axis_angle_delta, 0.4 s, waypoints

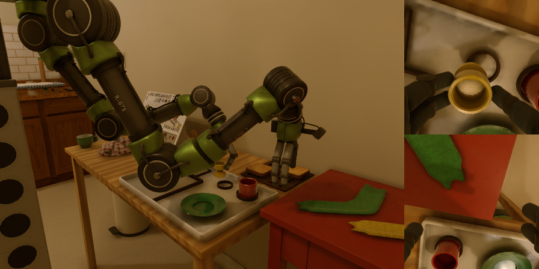R 463 -503 912, 0 0 -100, -95 -33 0, 107, tips 0 -62 146, 12 62 147, -12 61 147. L 473 -236 849, 0 1 -100, 24 -97 -1, 37, tips 0 27 145, 12 -27 147, -12 -27 146. Base. Camera -132 -887 1201, 61 75 -27, 77 -63 -2

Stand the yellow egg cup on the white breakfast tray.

right position: 0.0 0.0 0.0; rotation: -0.75 0.66 0.07 0.1; gripper: 10.7; thumb: 0.0 0.0 0.0; index: 0.0 0.0 0.0; middle: 0.0 0.0 0.0
left position: 0.6 -1.5 -2.1; rotation: -0.27 0.05 -0.96 2.3; gripper: 2.2; thumb: 0.0 -0.9 -0.3; index: 0.0 0.7 -0.2; middle: 0.0 0.7 -0.2
base: 0.0 0.0 0.0
